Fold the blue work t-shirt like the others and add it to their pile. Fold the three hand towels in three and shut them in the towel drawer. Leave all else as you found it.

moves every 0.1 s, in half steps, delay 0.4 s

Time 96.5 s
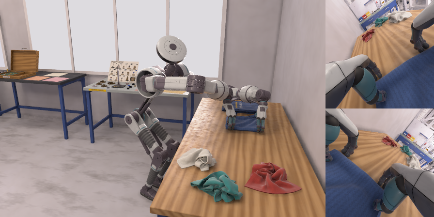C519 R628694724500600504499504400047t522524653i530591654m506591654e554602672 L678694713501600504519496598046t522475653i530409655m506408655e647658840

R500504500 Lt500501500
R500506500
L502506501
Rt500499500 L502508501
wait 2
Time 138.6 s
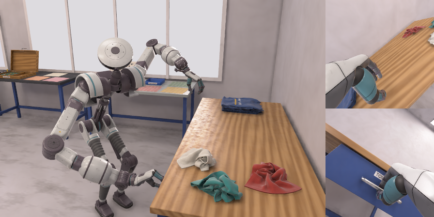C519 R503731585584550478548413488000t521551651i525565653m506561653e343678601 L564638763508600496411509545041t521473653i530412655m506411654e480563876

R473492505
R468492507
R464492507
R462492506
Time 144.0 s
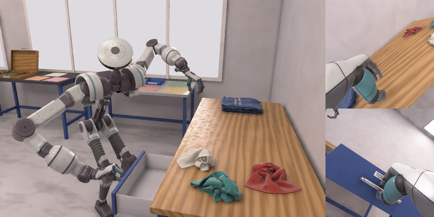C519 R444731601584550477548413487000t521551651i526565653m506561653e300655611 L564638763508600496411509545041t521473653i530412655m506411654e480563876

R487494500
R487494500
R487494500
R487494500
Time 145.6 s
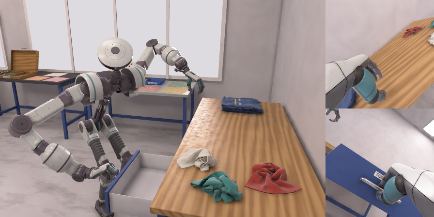C519 R435731603584550477548413487000t521551651i526565653m506561653e295650612 L564638763508600496411509545041t521473653i530412655m506411654e480563876

R484494501
R484494501
R487494500
R487494500
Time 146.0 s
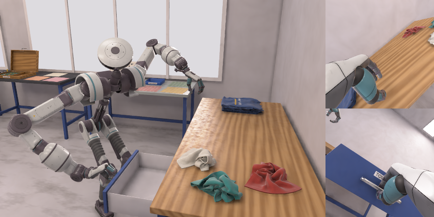C519 R432731604584550477548413487000t521551651i526565653m506561653e294649613 L564638763508600496411509545041t521473653i530412655m506411654e480563876

R487494500
R487494500
R487494500
R486494502
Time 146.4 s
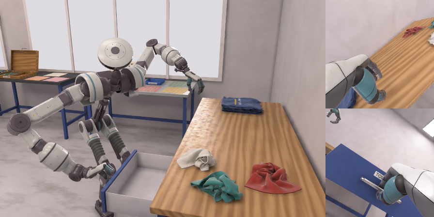C519 R430731605584550477548413487000t521551651i526565653m506561653e293648613 L564638763508600496411509545041t521473653i530412655m506411654e480563876

R486494502
R487494500
R487494500
R486494502
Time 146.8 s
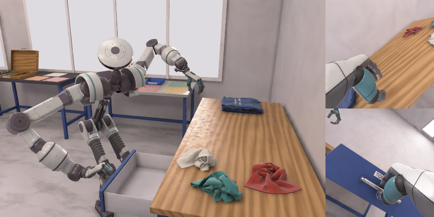C519 R428731605584550477548413487000t521551651i526565653m506561653e292646614 L564638763508600496411509545041t521473653i530412655m506411654e480563876

R486494502
R487494500
R487494500
R487494500
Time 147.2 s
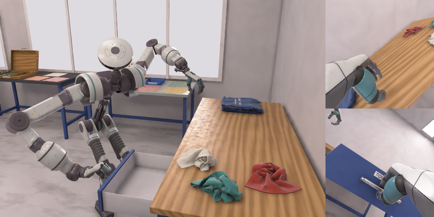C519 R425731606584550477548413487000t521551651i526565653m506561653e291645614 L564638763508600496411509545041t521473653i530412655m506411654e480563876

R486494502
R488494501
hold
R496494498
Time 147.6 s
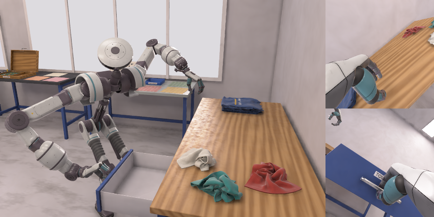C519 R423731607584550477548413487000t521551651i526565653m506561653e290644615 L564638763508600496411509545041t521473653i530412655m506411654e480563876

hold
hold
R495494497
R491494500
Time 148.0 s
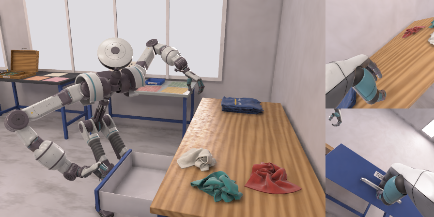C519 R421731607584550477548413487000t521551651i526565653m506561653e290643615 L564638763508600496411509545041t521473653i530412655m506411654e480563876

R489494499
R488494501
R488494501
R488494501
R489494499
R489494499
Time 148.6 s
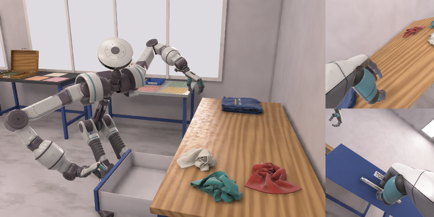C519 R420731607584550477548413487000t521551651i526565653m506561653e289642615 L564638763508600496411509545041t521473653i530412655m506411654e480563876

R488494501501502498500
R488494501
R488494501
R489494499
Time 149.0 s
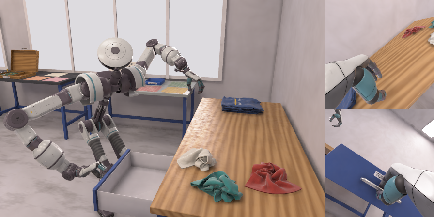C519 R419731608584550477548413487000t521551651i526565653m506561653e289642616 L564638763508600496411509545041t521473653i530412655m506411654e480563876

R489494499
R488494501
R488494501
R488494501
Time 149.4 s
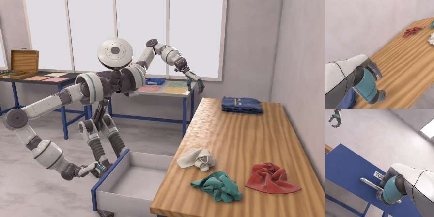C519 R416731608584550477548413487000t521551651i526565653m506561653e288641616 L564638763508600496411509545041t521473653i530412655m506411654e480563876

R489494499
R488494501
R488494501
R488494501
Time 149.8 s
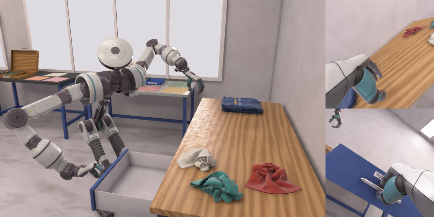C519 R415731609584550477548413487000t521551651i526565653m506561653e288640616 L564638763508600496411509545041t521473653i530412655m506411654e480563876

R491494500
R491494500
R491494500
R500500500
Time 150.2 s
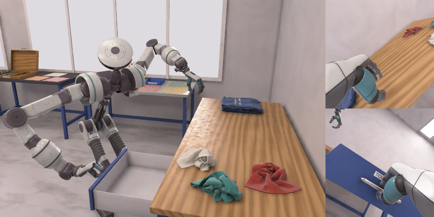C519 R413731609584550477548413487000t521551651i526565653m506561653e287639616 L564638763508600496411509545041t521473653i530412655m506411654e480563876

hold
Ri503480491
hold
hold
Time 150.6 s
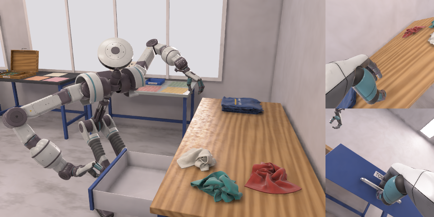C519 R413731609584550477548413487000t521551651i525565653m506561653e287639617 L564638763508600496411509545041t521473653i530412655m506411654e480563876

R500500500m500493496
hold
Rt503527487
hold
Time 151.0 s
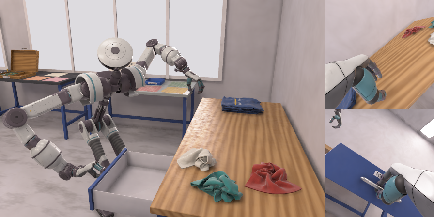C519 R413732609584550477548413486000t523553651i534564653m506560652e287640616 L564638763508600496411509545041t521473653i530412655m506411654e480563876

hold
R500500500500500500500
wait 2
Rt503526487i495482492
Rt501517492i496489495m501496498
Rt499503499i496499500m500499500
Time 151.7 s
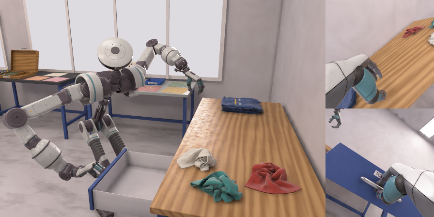C519 R413732609584549477547413486000t523554651i534564653m506559652e287640616 L564638763508600496411509545041t521473653i530412655m506411654e480563876

Rt499498500i497502501m500502501
Rt500497500i500502500
Rm500502500
Rt499498500i500501500m500502500
Rt499496500i501503500m500504500
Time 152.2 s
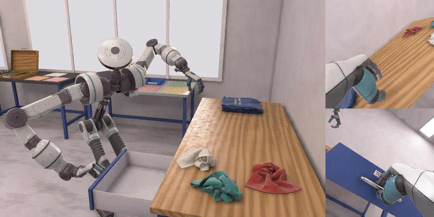C519 R413732609584550477547413486000t522553651i535565654m506559652e287640616 L564638763508600496411509545041t521473653i530412655m506411654e480563876

Rt499490501i499508500m500510500
Rt499486502i499511501m500518502
Rt499485502i497513501m500517502
Rt500486502i498513501m500515502
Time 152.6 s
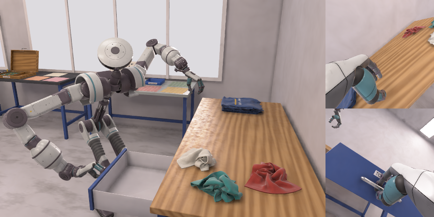C519 R413732609584549477548413486000t522551651i535567654m506561652e287640616 L564638763508600496411509545041t521473653i530412655m506411654e480563876

Rt500487501i497512500m500512501
Rt500492500i497510500
Rt500497500i498509500m500506500
Ri498508500
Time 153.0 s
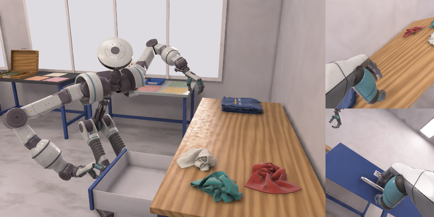C519 R413732609584549477548413486025t521535653i533580655m506580654e287640616 L564638763508600496411509545041t521473653i530412655m506411654e480563876

Rm500503500
hold
Ri499505501m500499500
hold
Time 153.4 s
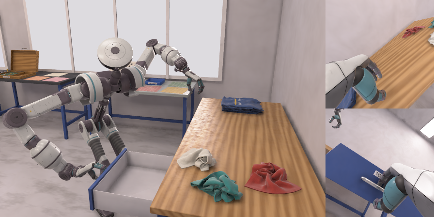C519 R413732609584549477548413486043t521525653i530588654m506589654e287640616 L564638763508600496411509545041t521473653i530412655m506411654e480563876

hold
Ri500503501
Le503508504
Ri501503501 Le509528513
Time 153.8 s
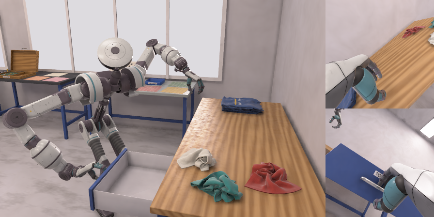C519 R413732609584549477548413486045t521526653i529591654m506591654e287640616 L564638763508600496411509545041t521473653i530412655m506411654e480563876

Ri501502501 Le516546518
Le519554520
Le520556518
Ri501502500 Le521554516
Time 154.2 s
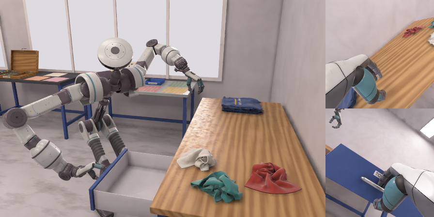C519 R413732609584549477548413486045t521526653i529592655m506590654e287640616 L564638763508600496411509545041t521473653i530412655m506411654e480564876

Le520552514
Ri501502500 Le519550511
Le520550509
Ri500501500 Le518548508
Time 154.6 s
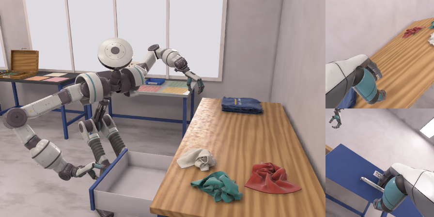C519 R413732609584549477547413486045t521526653i529591655m506590654e287640616 L564638763508600496411509545041t521473653i530412655m506411654e483575880

Le519548507
Le520548505
Ri500501500 Le518546504
Ri500501500 Le516542503
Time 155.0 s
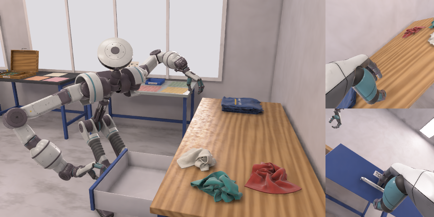C519 R413732609584549477547413486045t521526653i530591655m506590654e287640616 L564638763509600496411510545041t521473653i530412655m506411654e488589884

L500502500e517542501
Le518544500
Ri500501500 Le516540499
Le514534498
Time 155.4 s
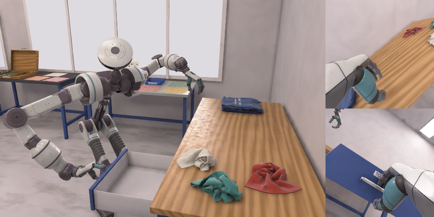C519 R413732609584549477547413486045t521526653i530591655m506590654e287640616 L564638763508600496411509545041t521473653i530412655m506411654e492599884

Ri499500500 Le514534498
Le518540495
Le516534494
Le513530495
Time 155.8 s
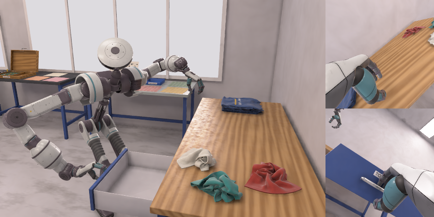C519 R413732609584549477547413486045t521526653i530591654m506590654e287640616 L564638763509600496411509545041t521473653i530412655m506411654e495605884

Le514530493
Le514532493
Ri501500501 Le514534493
Le515534492
